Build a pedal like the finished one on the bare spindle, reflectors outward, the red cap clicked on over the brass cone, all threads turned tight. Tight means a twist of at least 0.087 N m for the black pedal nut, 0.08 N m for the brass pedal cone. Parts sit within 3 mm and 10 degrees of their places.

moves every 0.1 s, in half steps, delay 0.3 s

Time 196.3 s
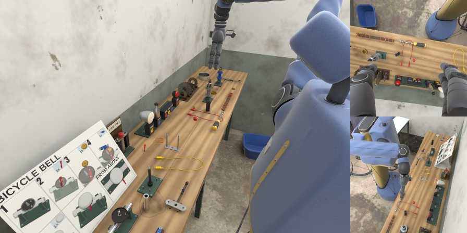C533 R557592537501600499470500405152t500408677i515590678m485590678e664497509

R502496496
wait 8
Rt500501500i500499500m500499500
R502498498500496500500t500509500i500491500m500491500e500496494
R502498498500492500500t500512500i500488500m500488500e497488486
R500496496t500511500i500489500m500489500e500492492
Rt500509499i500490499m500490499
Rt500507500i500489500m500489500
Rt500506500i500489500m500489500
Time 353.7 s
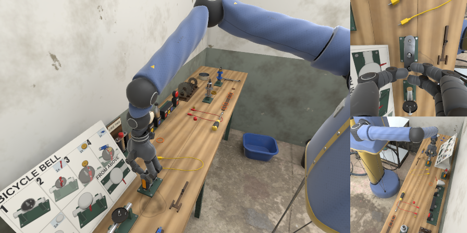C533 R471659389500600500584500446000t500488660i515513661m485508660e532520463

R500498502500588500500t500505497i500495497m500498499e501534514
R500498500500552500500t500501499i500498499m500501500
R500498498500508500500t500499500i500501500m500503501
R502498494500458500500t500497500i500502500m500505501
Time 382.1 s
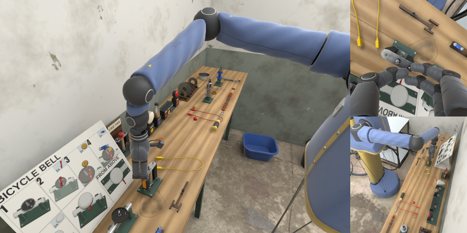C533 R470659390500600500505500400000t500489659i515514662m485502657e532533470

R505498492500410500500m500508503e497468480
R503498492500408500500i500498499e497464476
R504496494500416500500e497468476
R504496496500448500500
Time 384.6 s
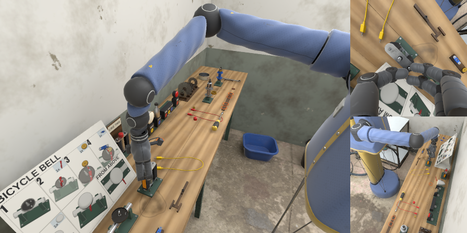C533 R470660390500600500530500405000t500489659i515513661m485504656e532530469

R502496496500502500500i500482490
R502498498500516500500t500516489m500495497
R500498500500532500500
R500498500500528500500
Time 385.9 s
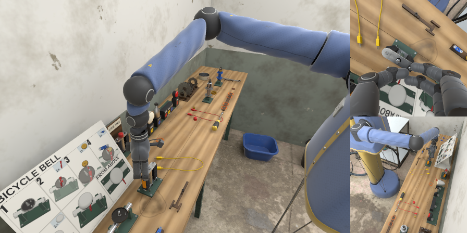C533 R470659390500600500509500400000t500489659i515514662m485501656e533533470

Rt500510494i500488493m500497498
R502500496500500500500t500502499i500498499m500499500
R502500496500498500500t500499500i500501500m500501500
R502498496500492500500t500497500i500503500m500503500
R502498494500462502500t500496500i500505500m500504500e497484490
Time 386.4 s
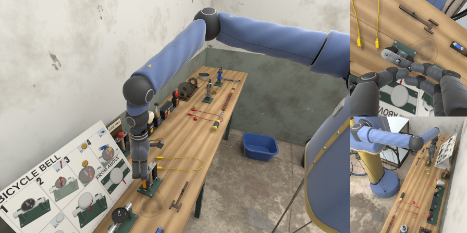C533 R470659390500600500504500400000t500489659i515514662m485501656e532534470

R501498492500430502500t500496499i500503499m500508501
R503498492500414500500i500499499m500509503
R506498494500408500500m500508503e497466478
R505496492500408500500i500497499
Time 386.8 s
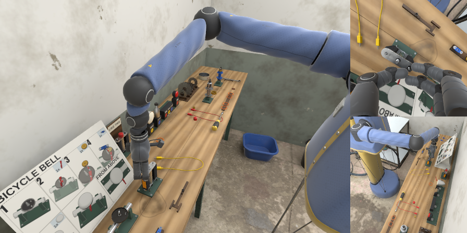C533 R470660390500600500511500401000t500487659i515515662m485503656e532532469

R504496494500416502500
R504498496500448502500
hold
Rm500501501
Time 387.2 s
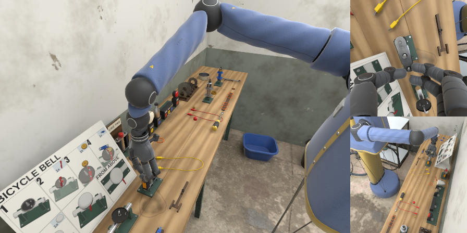C533 R471660389500600500576500436007t500484658i515515661m485512659e532524465

hold
hold
R498498498500536500500
R496500500500570498500e497534510
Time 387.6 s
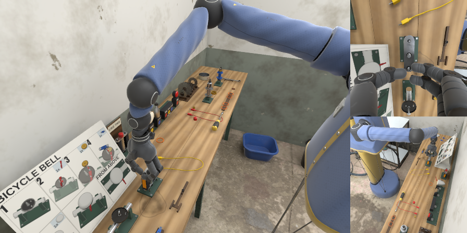C533 R472660389500600500589500455007t500484658i515514661m485513659e532521464

R496500502500580498500
R498498502500578500500t500504500i500495499m500496500
R500498500500546500500t500505500m500495500
R500498498502512500500i500495500m500495500
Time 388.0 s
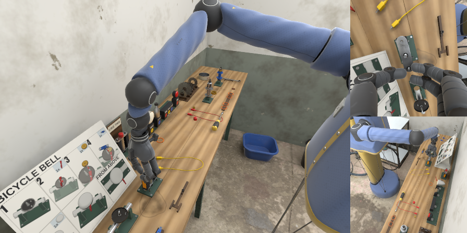C533 R471660389500600500569500427007t500484658i515514661m485514660e532525466

Rt500499500i500499500m500500499
R502498496500506500500t500505496i500494496m500497497
R502498500500524500500t500511492i500489493m500492495e500506502
R500496502500536500500t500516489i500486491m500489493
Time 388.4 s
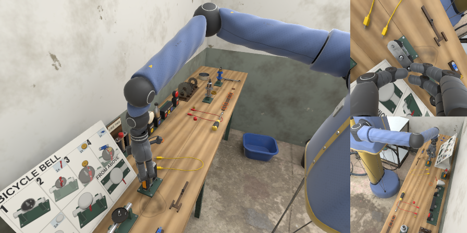C533 R471660390500600500545500411001t500487659i515512661m485509660e532529468

R500496500500526500500t500515490m500491495
Rt500516490i500483491m500494497
hold
Ri500482490m500495498
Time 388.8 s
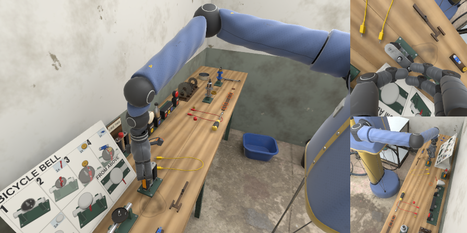C533 R471660390500600500528500404000t500488658i515513661m485502655e532530469

R502496496500502500500i500481490m500494498
R502498498500516500500
R500498498502526500500
R500498498502518500500t500517489i500480489m500494497
hold
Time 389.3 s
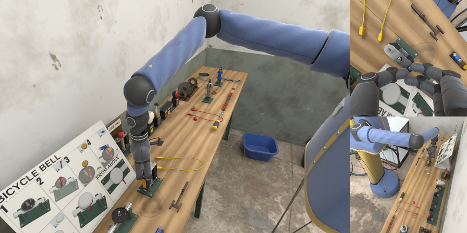C533 R470660390500600500526500404000t500489659i515513662m485501656e532531469

hold
R502498498500512500500
R502498498500522500500
R502498498500516500500
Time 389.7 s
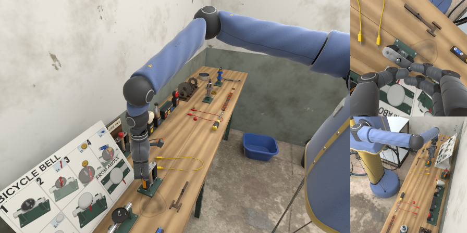C533 R470660390500600500514500401000t500489659i515513662m485500657e532532470

hold
hold
Rt500513492i500484491m500496497
R500498496500498502500t500504497i500494497m500498499
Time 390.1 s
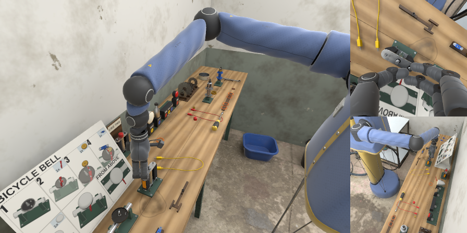C533 R470659391500600500504500400000t500489660i515513663m485500657e532534470

Rt500499500i500501500m500501500
R502498496502492500500t500498500i500502500m500502500
R502498494502462500500t500496500i500504500m500504500
R501498492500428500500t500495500i500505500m500510501e497470484
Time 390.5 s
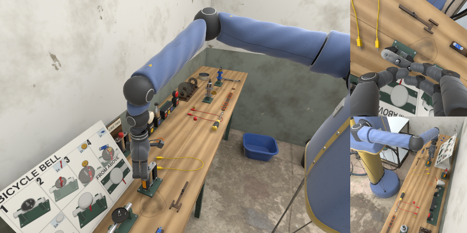C533 R470659390500600500505500400000t500489660i515513663m485500657e533534471

R503496492500414500500t500497499i500501498m500510502
R505496492500410500500i500499498m500509502
R505498492500408500500m500505502
R504496494500414500500i500498499e499466480
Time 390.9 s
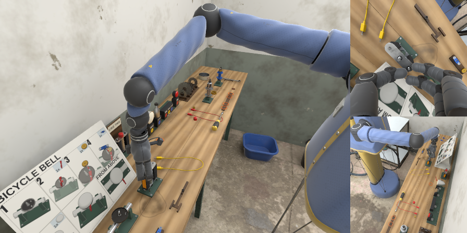C533 R471659390500600500542500409005t500485660i515517662m485507657e532530468

R504498498500448500500m500502501
hold
hold
hold
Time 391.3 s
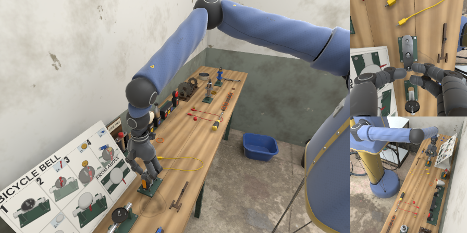C533 R471659389500600500588500452008t500484659i515515660m485513659e532522464

R498500498500530500500
R496500498500560500500
R496500502500572500500e499534514
R496498502500566500500t500504500i500496500m500496501
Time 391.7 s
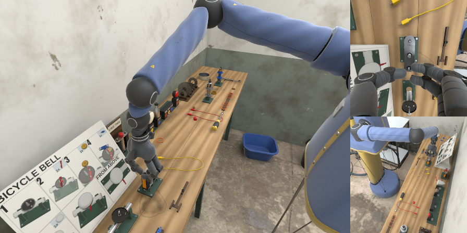C533 R471659389500600500588500452008t500484659i515515660m485514660e532521464

R500500500502538500500t500505500i500495500
Rt500505500i500495500m500495500
R502498496500502500500t500499500i500500499m500495500
R502498498500506500500t500505496i500494496m500496497
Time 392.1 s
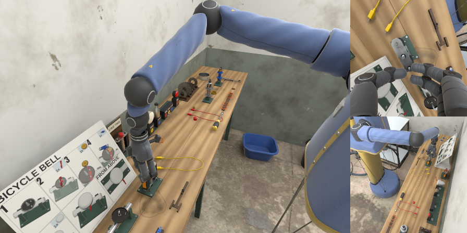C533 R471660390500600500555500416005t500486659i515513660m485513660e532527467

R500496500500522500500t500511492i500489493m500492495
R500494500500536500500t500516489i500486492m500490493
R500494498500526500500
Rt500516490i500483491m500494497
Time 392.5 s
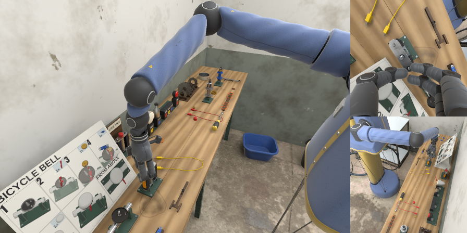C533 R471660390500600500549500413001t500487659i515513661m485507659e532528467

Ri500482490
Rm500494498
R500496498500504500500t500516489i500481489m500494497
R500498498500518500500
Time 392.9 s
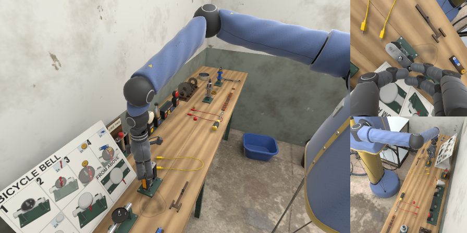C533 R470660390500600500535500406000t500489659i515514662m485502656e532530469

R500498498502528500500
R500498498502520500500
hold
hold
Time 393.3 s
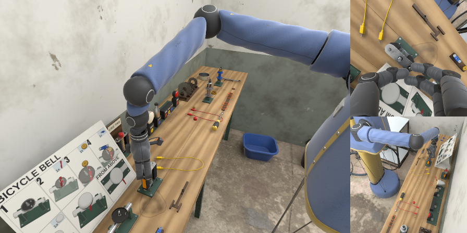C533 R470660390500600500527500404000t500490659i515514662m485501656e532531469

R502498498500516500500t500516489i500480488m500494496e500504502
R502498498500530500500
R502498498500522500500
hold
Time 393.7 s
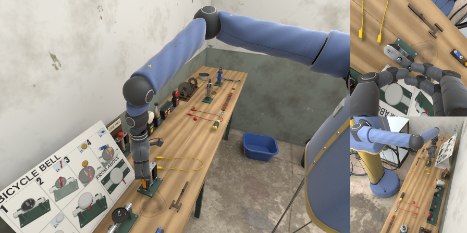C533 R470660390500600500519500402000t500490659i515514662m485501656e532532469

hold
Rt500512492i500484492m500495497
Rt500504497i500494497m500498499
R502498496500498500500t500499500i500501500m500501500
R502498496500492500500t500498500i500503500m500502500
R502498496502462502500t500497500i500504500m500504500
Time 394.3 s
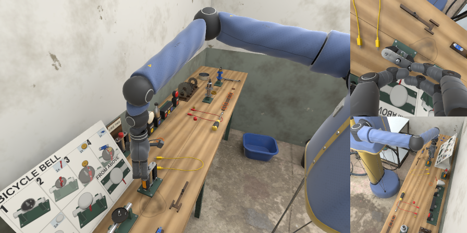C533 R470660390500600500507500400000t500490659i515514662m485501656e532533470

R502498494502430502500t500496500i500504500m500509501e497476486
R503496490500416500500i500500499m500510503
R503496492500412500500i500498499e497466480
R503498492500410500500i500497498m500505502e497464478
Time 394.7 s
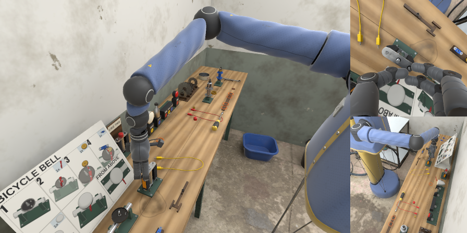C533 R470660390500600500520500402000t500488659i515516662m485503657e532532469

R506496494500416500500i500498499e499468482
R506498496500450500500
R502496498500484500500
R502498498500498500500
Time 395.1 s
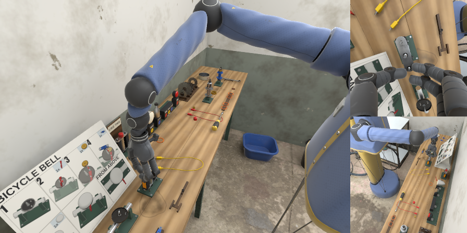C533 R471659389500600500577500436007t500485659i515515661m485512659e532524465

hold
hold
R498500498500538500500
R496502500500574500500
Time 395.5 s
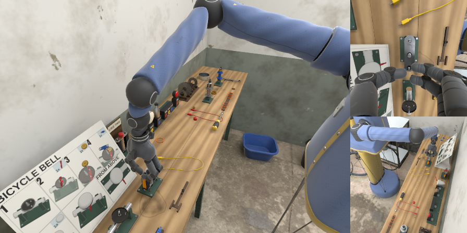C533 R471659389500600500589500455007t500484659i515515660m485513660e532521464

R496502504500586500500e499540516
R498500504500580500500t500505500i500495500m500496501
R500496498500546500500
R502498498t500505499i500495499m500495500
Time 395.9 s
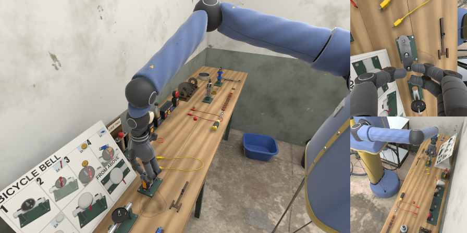C533 R471660389500600500573500432007t500484659i515515660m485513660e532525466

R500498496502502500500t500500499i500498499m500500499
R500498498502506500500t500506495i500493496m500496497
R500496498500522500500t500512491i500489493m500492495
R500496500500536500500t500516489i500485491m500489493
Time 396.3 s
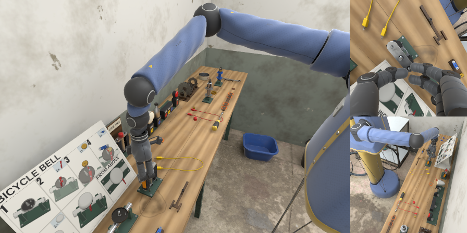C533 R471660390500600500543500410001t500487660i515513661m485510660e532530468

R500496500500528500500
Rt500516489i500483490m500494497
Ri500482490
R502496496m500495498
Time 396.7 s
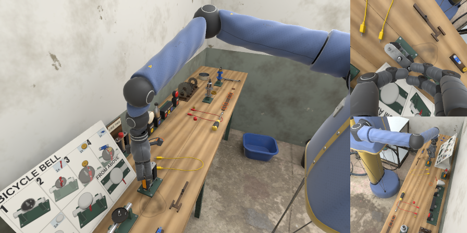C533 R470660390500600500528500404000t500489659i515513661m485503656e532532469

R502496496500502500500t500516489i500481489m500495497
R500496498500518500500
R500496500500532500500e500512504
R502496498500524500500
